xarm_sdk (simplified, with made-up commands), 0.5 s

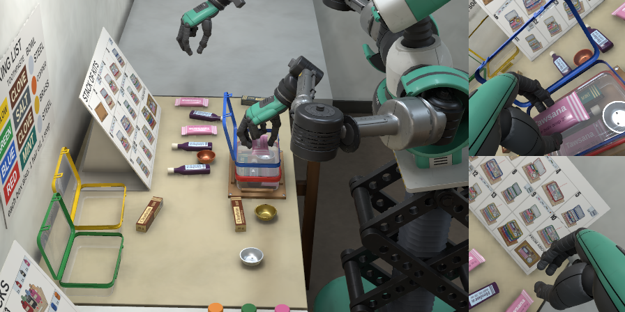R 596 -345 206, 8 2 -100, 94 34 8, 15, tips 15 32 124, 23 62 125, 6 62 126, -10 41 66, -21 39 60. L 418 7 119, -2 2 -100, -100 -1 2, 36, tips 15 -22 124, 24 -73 125, 6 -73 125, -10 -43 56, -22 -42 51. Base. Camera 488 1582 1075, 0 -84 -54, -100 0 1
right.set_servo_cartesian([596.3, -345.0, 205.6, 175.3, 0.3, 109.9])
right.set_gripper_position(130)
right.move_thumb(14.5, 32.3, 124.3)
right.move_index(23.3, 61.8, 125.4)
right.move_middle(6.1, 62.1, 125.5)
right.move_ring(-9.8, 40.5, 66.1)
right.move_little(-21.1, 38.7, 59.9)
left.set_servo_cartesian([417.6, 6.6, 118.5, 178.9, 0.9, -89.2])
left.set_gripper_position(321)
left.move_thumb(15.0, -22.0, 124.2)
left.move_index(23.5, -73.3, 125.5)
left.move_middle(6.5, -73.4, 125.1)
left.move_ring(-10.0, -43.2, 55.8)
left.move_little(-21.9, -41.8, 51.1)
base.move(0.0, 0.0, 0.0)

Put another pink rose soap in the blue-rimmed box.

right.set_servo_cartesian([596.4, -344.9, 205.7, 175.2, 0.3, 110.0])
right.set_gripper_position(127)
right.move_thumb(14.5, 32.2, 124.3)
right.move_index(23.4, 61.3, 125.4)
right.move_middle(6.1, 62.0, 125.5)
right.move_little(-20.9, 38.6, 60.0)
left.set_servo_cartesian([417.0, 8.4, 80.5, 179.4, 1.5, -89.7])
left.set_gripper_position(189)
left.move_thumb(16.4, -43.2, 119.1)
left.move_index(22.5, -61.7, 123.3)
left.move_middle(6.1, -62.7, 122.1)
left.move_ring(-10.2, -43.5, 55.5)
left.move_little(-21.5, -41.8, 51.3)
base.move(0.2, 0.0, 0.0)
